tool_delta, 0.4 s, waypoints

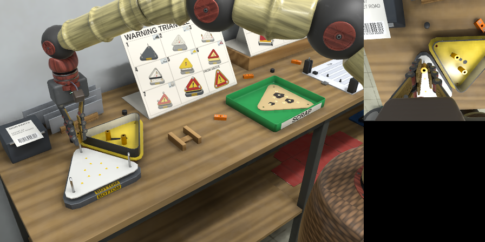R -301 616 860, 0 100 0, 81 0 59, 13. Base. Camera 709, -1 55 83, 100 1 0

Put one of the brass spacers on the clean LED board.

R501499527500500500487 B500500500
